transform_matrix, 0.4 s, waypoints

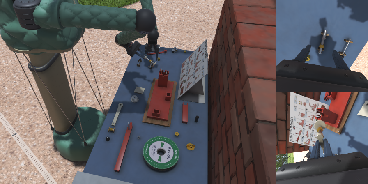R 565 177 196, 84 -4 -54, -49 -48 -73, 13. L 590 341 71, 0 0 -100, -100 1 0, 72. Base. Camera 801 -1126 1131, -15 70 -70, 98 22 0
right matrix: 0.225 -0.487 0.844 0.565 -0.876 -0.481 -0.044 0.177 0.427 -0.729 -0.535 0.196; gripper: 0.013
left matrix: -0.005 -1.000 -0.003 0.590 -1.000 0.005 -0.002 0.341 0.002 0.003 -1.000 0.071; gripper: 0.072
base: 0.000 0.000 0.000

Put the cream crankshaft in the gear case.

right matrix: 0.305 -0.251 0.919 0.595 -0.579 -0.815 -0.031 0.152 0.756 -0.522 -0.394 0.196; gripper: 0.000
